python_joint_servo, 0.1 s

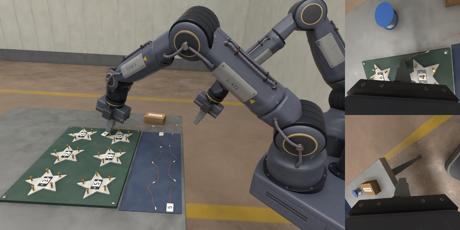R joints -52 55 -15 96 -31 20 133, 475 135 872, 41 20 -89, -80 -39 -46, 0. L joints 30 41 8 73 -27 40 -69, 593 471 877, 33 8 -94, -78 -54 -32, 0. Torso joints 489. Camera -129 753 1277, 71 -57 -41, -61 -79 5
right.servo_j([-0.905, 0.957, -0.254, 1.680, -0.543, 0.342, 2.316])
right.gripper.move(0.000)
left.servo_j([0.530, 0.714, 0.139, 1.273, -0.478, 0.704, -1.200])
left.gripper.move(0.000)
torso.move(0.489)

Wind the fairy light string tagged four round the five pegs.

right.servo_j([-0.903, 0.970, -0.246, 1.654, -0.538, 0.356, 2.312])
left.servo_j([0.497, 0.710, 0.088, 1.278, -0.493, 0.692, -1.105])
